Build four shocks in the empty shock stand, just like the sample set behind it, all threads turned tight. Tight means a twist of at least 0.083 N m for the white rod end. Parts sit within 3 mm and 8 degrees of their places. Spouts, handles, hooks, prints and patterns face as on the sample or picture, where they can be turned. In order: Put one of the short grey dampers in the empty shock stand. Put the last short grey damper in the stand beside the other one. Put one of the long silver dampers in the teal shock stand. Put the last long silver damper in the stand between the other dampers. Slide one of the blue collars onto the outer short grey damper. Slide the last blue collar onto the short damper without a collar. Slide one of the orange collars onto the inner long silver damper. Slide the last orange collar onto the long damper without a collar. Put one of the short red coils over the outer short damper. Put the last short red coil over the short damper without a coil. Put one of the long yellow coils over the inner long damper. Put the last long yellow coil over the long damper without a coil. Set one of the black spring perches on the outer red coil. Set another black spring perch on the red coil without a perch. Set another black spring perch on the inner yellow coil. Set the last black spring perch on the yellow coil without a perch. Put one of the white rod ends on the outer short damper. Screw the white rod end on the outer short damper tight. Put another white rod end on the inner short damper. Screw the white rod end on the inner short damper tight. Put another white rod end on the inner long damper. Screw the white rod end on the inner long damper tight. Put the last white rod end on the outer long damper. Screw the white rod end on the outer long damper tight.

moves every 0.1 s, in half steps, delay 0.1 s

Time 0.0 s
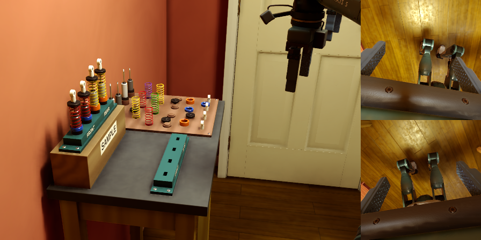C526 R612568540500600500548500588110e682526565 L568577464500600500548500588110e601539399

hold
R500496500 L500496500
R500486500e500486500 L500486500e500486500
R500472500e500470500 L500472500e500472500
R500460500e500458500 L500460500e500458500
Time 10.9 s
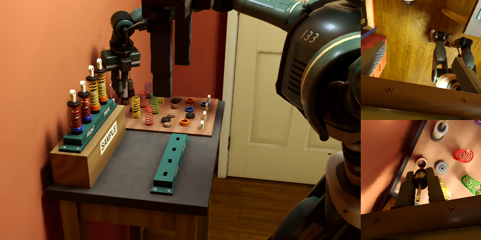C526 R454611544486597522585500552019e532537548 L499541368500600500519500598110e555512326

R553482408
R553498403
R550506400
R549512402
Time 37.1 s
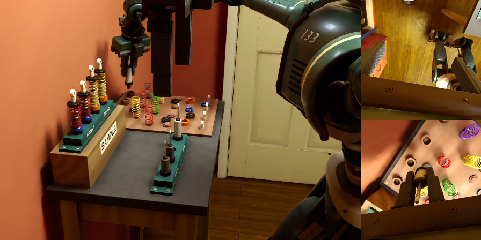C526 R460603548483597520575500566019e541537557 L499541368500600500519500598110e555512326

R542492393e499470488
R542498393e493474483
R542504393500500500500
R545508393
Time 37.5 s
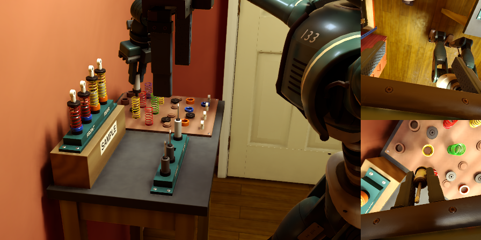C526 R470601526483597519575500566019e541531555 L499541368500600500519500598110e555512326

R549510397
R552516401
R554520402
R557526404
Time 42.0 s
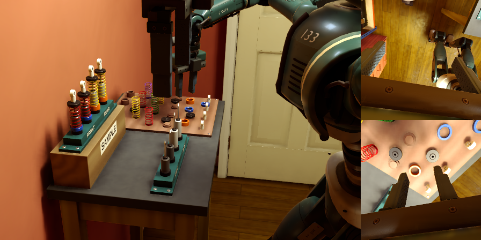C526 R506614537496600503575501566042e568539574 L499541368500600500519500598110e555512326

R516548574496500495500e537540515
R512542558497500496500
R508532540497500496500
R502520522
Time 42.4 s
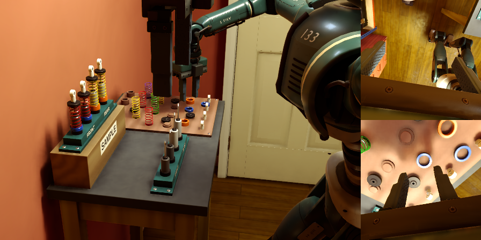C526 R509623551499600500575501566042e576547577 L499541368500600500519500598110e555512326

R501508507
hold
hold
R500500500
R500502500
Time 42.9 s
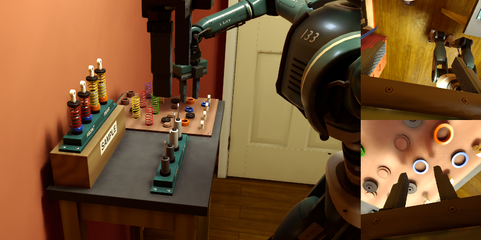C526 R509625553500600500575500566042e577547577 L499541368500600500519500598110e555512326

R500512500
R498524499
R498534499
R500536500
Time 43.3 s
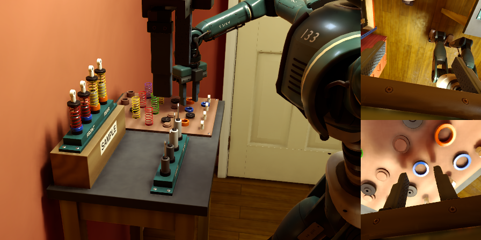C526 R509628553500600500575500566042e576548577 L499541368500600500519500598110e555512326

R500530500
R500522500
hold
hold
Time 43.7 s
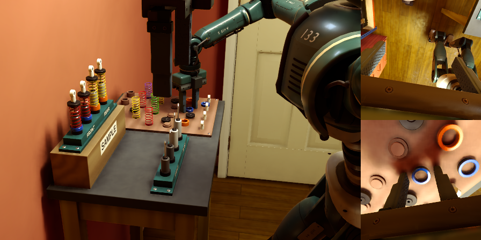C526 R509634553500600500575500566042e574550577 L499541368500600500519500598110e555512326

hold
R500500500
R500500500500500500484
hold
hold
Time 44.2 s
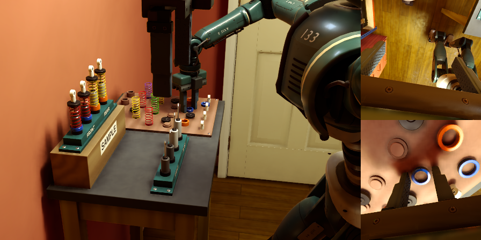C526 R509634553500600500575500566032e574550577 L499541368500600500519500598110e555512326

hold
R500496500500500500494
R499480497
R499460493
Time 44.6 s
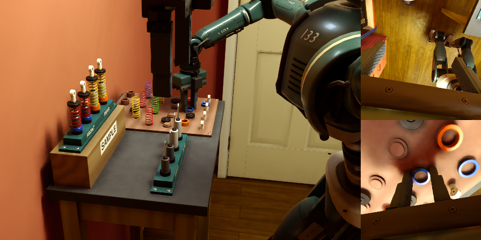C526 R509633553500600500575500566029e574550577 L499541368500600500519500598110e555512326

R497440476
R492430455
R487426434e472470490
R484430422e463462485
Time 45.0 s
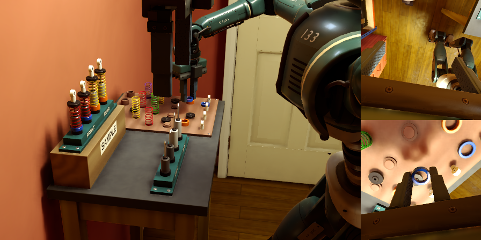C526 R508621546499600500575501566029e575547577 L499541368500600500519500598110e555512326

R485436413e454462480
R485442408e447468477
R483450403
R484458401
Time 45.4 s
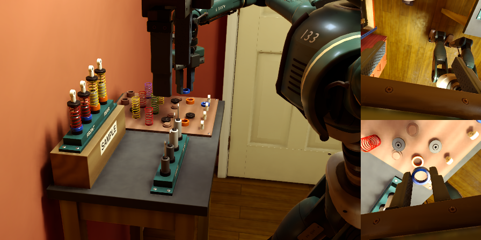C526 R505608528500600500575500566029e566540573 L499540368500600500519500598110e555512326

R482464396500500500500
R482470396
R483476394500500500500e426468439
R481480393e429470433
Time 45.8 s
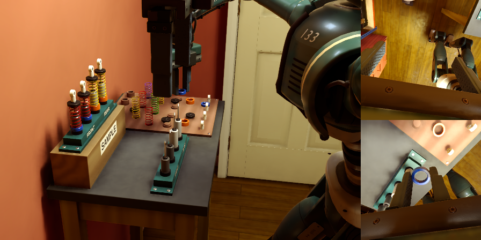C526 R501601506500600500575500566029e552534564 L499541368500600500519500598110e555512326

R481486393e432476431
R483490390
R484496392
R485500391
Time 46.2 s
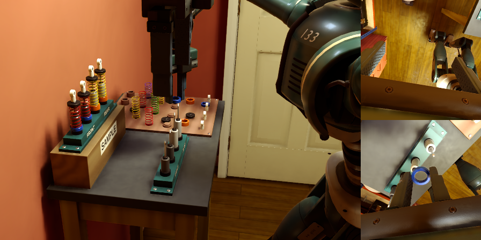C526 R498598484500600500575499566029e537528550 L499541368500600500519500598110e555512326

R484506392
R483510394e453498408
R486518402
R488522415
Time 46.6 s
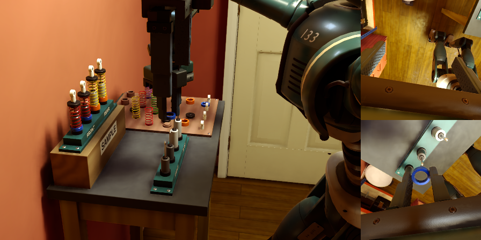C526 R495599461501600500575499566029e525528531 L499541368500600500519500598110e555512326

R490526441
R494524465
R497516485
R500506496
